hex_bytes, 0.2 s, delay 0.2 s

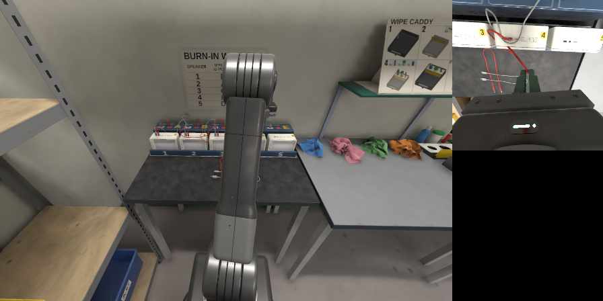R 163 416 708, 0 100 4, 99 -1 11, 6. Base. Head 3 38. Camera 623, 0 62 79, 100 0 0

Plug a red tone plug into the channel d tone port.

9A17FD83F7DF9AF868FFF800800800800800
